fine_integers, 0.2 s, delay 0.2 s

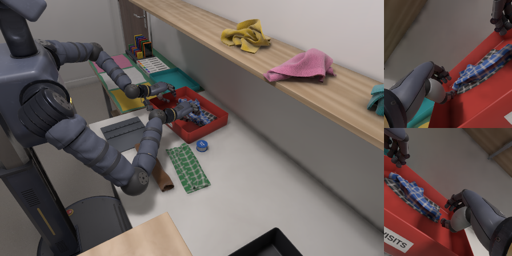R 617 -19 882, 60 11 -79, 75 25 61, 29, tips 15 25 124, 21 69 126, 4 69 125, -13 70 122, -28 72 109. L 599 182 881, 60 11 -79, -79 2 -61, 30, tips 15 -24 125, 21 -69 126, 4 -69 126, -12 -69 122, -28 -72 109. Base. Camera 154 -889 1588, 37 69 -62, 89 -47 1
61734,-1872,88199,15654,20970,6556,2910,1474,2492,12416,2069,6923,12570,389,6880,12500,-1263,6957,12195,-2790,7166,10922,59869,18159,88065,-18259,17869,-5079,2951,1504,-2446,12464,2068,-6934,12577,395,-6861,12588,-1250,-6925,12165,-2781,-7180,10894,0,0,0

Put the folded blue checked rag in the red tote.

62386,-1430,88108,15993,21350,6195,2287,1537,3039,12361,2069,6523,12470,389,6654,12500,-1263,6657,12195,-2791,6865,10922,61038,18436,87998,-18449,18129,-5073,2815,1511,-2497,12467,2068,-6834,12577,397,-6855,12592,-1252,-6919,12168,-2774,-7165,10893,1,0,0
